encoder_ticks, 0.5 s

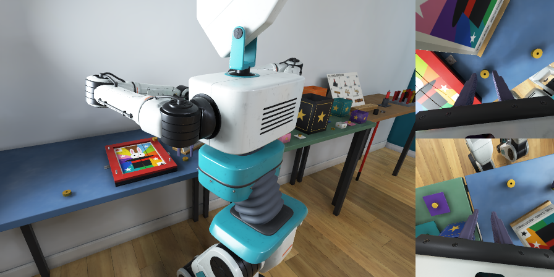R joints 114 67 -108 141 -81 86 -71, 290 -240 912, 0 0 -100, 59 81 0, 34. L joints 96 15 -99 112 -88 80 52, 339 2 858, 0 0 -100, -71 -70 0, 41. Torso joints 314. Base. Camera -342 532 1323, 65 -63 -42, -69 -72 3
3350,2809,818,3651,1130,3022,1235,34,3137,2214,917,3323,1048,2961,2635,41,314,0,0,2048

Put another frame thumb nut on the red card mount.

3349,2809,818,3651,1131,3021,1235,34,3113,2212,894,3320,1017,2942,2638,34,314,0,0,2048
